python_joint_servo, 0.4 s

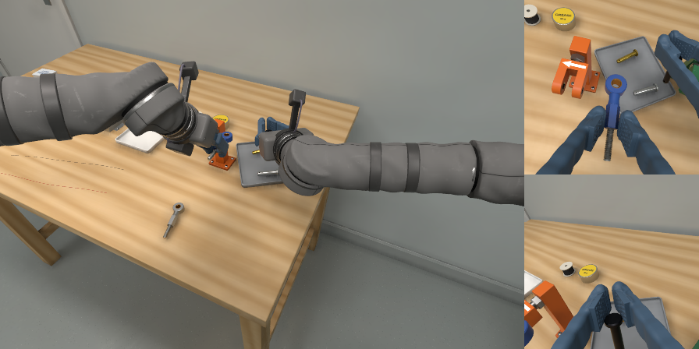R joints 71 34 -94 101 160 69 76, 715 -87 953, 93 16 -34, 14 -99 -7, 3. L joints 92 31 -100 102 -137 65 -143, 638 31 964, 52 -29 -80, -47 -88 1, 15. Camera 136 -12 1384, 70 -8 -71, -11 -99 0
right.servo_j([1.244, 0.593, -1.640, 1.769, 2.789, 1.196, 1.322])
right.gripper.move(0.003)
left.servo_j([1.600, 0.537, -1.753, 1.776, -2.399, 1.129, -2.496])
left.gripper.move(0.015)

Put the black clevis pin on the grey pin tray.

right.servo_j([1.183, 0.245, -1.560, 1.415, 2.818, 1.629, 1.130])
right.gripper.move(0.000)
left.servo_j([1.701, 0.603, -1.745, 1.727, -2.293, 1.221, -2.569])
left.gripper.move(0.000)
